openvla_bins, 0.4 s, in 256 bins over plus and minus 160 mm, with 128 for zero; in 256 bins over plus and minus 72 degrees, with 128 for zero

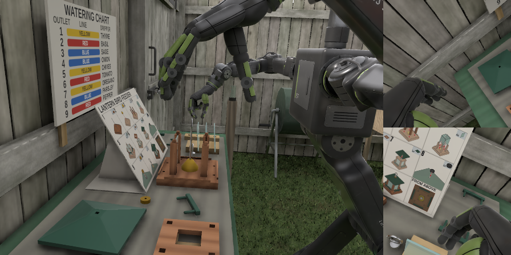R 32 -53 1307, 0 100 -3, -100 1 9, 15, tips 15 32 124, 24 62 126, 7 62 125, -10 40 66, -21 39 59. L 26 -51 429, -4 96 26, 100 6 -7, 96, tips 15 12 123, 21 -106 124, 4 -106 125, -13 -107 122, -28 -104 102. Base. Camera 1271, 4 -96 -26

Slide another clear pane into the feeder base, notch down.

128 130 129 128 128 128 38 128 128 128 128 128 128 128 128 128 128 128 128 128 128 128 128 128 128 128 128 128 255 128 128 128 128 128 128 128 128 128 128 128 128 128 128 128 128 128 128
